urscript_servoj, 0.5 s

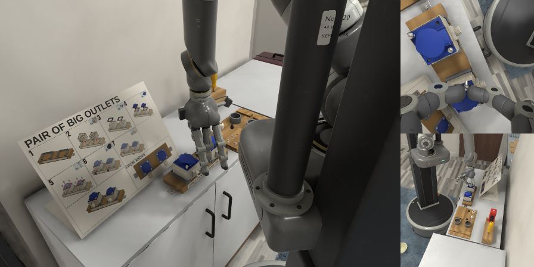R joints -71 33 -33 134 42 26 153, 361 266 123, 1 0 -100, -96 -29 0, 1, tips 0 -15 158, 30 104 172, 0 10 160, -30 103 172. Torso joints 780. Base. Camera -335 336 674, 81 -8 -58, -10 -99 -1
servoj([-1.2325, 0.5727, -0.5708, 2.3449, 0.7351, 0.4623, 2.6623])
rq_move(253)
set_thumb([0.000, -0.015, 0.158])
set_index([0.030, 0.104, 0.172])
set_middle([0.000, 0.010, 0.160])
set_ring([-0.030, 0.103, 0.172])
set_torso([0.780])
set_base([0.000, 0.000, 0.0000])

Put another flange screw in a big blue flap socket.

servoj([-1.2435, 0.5974, -0.5306, 2.3387, 0.7831, 0.4388, 2.6739])
rq_move(255)
set_thumb([0.000, -0.011, 0.156])
set_index([0.030, 0.102, 0.173])
set_middle([0.000, 0.005, 0.158])
set_ring([-0.030, 0.102, 0.173])
set_base([0.000, 0.000, 0.0004])
